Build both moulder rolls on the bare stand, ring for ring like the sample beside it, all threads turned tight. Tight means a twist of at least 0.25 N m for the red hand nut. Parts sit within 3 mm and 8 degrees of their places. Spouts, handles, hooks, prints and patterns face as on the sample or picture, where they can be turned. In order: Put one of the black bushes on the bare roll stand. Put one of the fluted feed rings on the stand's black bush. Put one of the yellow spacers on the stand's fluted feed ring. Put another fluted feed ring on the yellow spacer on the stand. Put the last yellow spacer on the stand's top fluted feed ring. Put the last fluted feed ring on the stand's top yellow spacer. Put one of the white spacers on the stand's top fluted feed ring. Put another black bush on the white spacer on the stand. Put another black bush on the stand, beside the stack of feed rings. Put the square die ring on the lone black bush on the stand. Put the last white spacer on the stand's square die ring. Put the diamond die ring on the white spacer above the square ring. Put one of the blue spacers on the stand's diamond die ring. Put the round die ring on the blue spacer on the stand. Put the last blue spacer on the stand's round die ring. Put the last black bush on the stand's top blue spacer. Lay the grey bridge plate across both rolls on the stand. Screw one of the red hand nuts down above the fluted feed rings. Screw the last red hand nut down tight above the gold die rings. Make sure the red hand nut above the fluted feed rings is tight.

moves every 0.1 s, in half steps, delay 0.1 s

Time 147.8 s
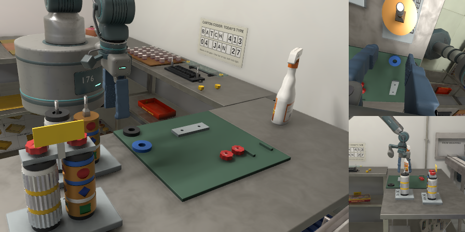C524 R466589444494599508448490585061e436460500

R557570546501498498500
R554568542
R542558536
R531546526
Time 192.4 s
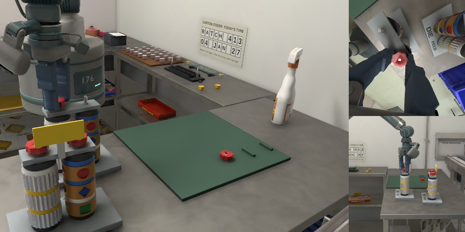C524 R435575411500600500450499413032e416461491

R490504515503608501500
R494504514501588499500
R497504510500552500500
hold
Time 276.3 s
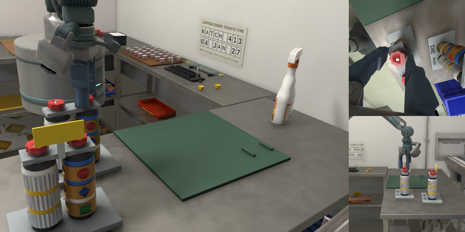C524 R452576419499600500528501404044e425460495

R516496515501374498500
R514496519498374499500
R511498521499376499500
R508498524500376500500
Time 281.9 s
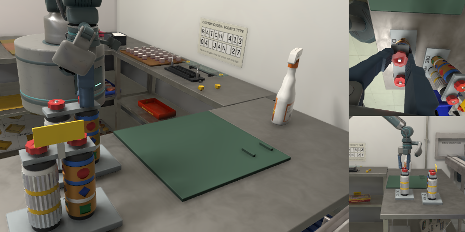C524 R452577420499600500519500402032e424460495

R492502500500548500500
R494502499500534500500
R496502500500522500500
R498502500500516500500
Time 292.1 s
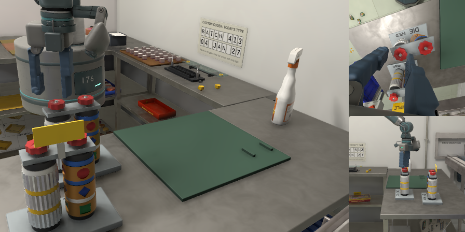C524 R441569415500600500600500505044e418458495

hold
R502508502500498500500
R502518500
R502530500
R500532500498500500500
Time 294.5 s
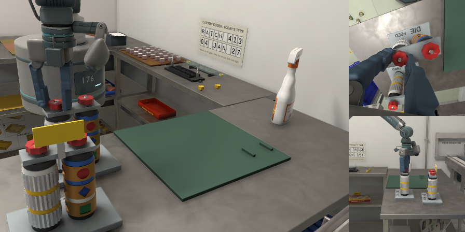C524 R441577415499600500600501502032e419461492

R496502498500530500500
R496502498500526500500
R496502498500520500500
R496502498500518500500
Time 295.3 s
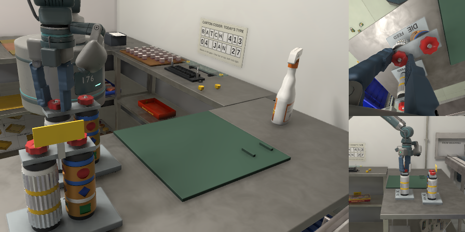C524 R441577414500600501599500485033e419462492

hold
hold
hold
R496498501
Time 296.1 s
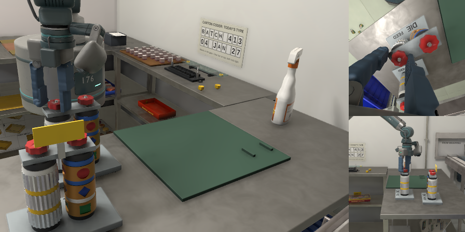C524 R441575413499600500598501481044e419461492

R500422512
R502406520
R504402530
R502412532500498502536
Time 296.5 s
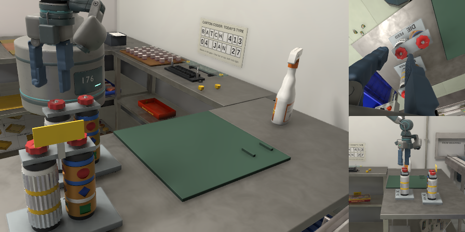C524 R441561416500600499598500481044e417453500

R502430530
R502454522502500500500
R501472514
R499484506
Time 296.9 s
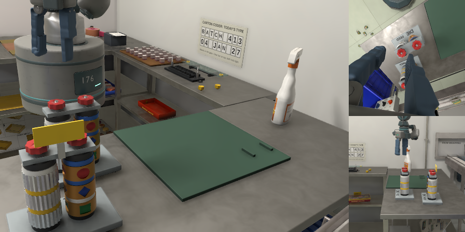C524 R442548421499600500598501482073e416448506

hold
hold
hold
hold
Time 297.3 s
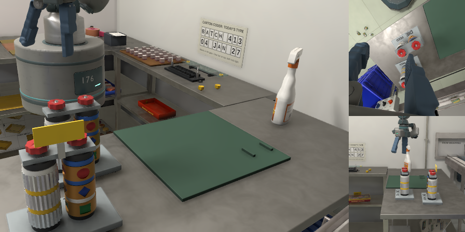C524 R442547421499600500598501482080e416448506

hold
hold
hold
hold
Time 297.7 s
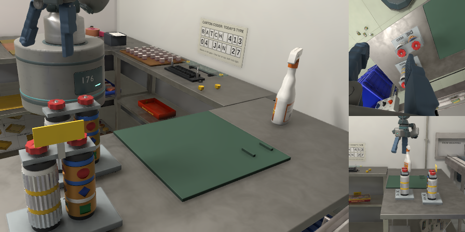C524 R442547421499600500598501482080e416448506

hold
hold
hold
hold
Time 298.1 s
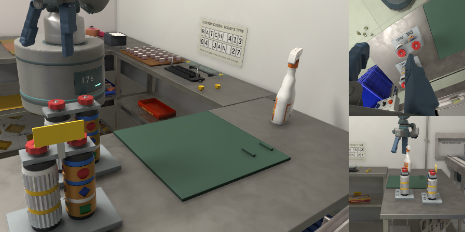C524 R442547421499600500598501482080e416448506

done
